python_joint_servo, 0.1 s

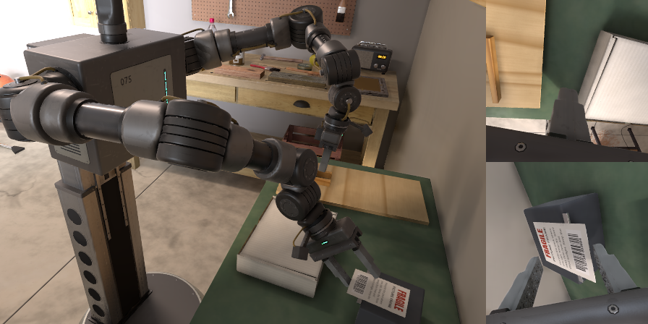R joints 98 2 -124 78 -49 -33 78, 728 -72 959, 74 -3 -67, -67 3 -74, 62. L joints 110 31 -117 92 -67 24 -23, 554 236 1010, -8 -15 -99, 8 -99 14, 0. Torso joints 763. Base. Camera 726 -652 1525, -38 78 -50, 89 45 4
right.servo_j([1.711, 0.043, -2.172, 1.360, -0.853, -0.570, 1.367])
right.gripper.move(0.062)
left.servo_j([1.912, 0.534, -2.046, 1.611, -1.167, 0.419, -0.410])
left.gripper.move(0.000)
torso.move(0.763)
base.move(0.000, 0.000, 0.000)

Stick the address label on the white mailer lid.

right.servo_j([1.711, 0.045, -2.172, 1.360, -0.851, -0.569, 1.364])
right.gripper.move(0.022)
left.servo_j([1.912, 0.534, -2.046, 1.610, -1.167, 0.420, -0.411])
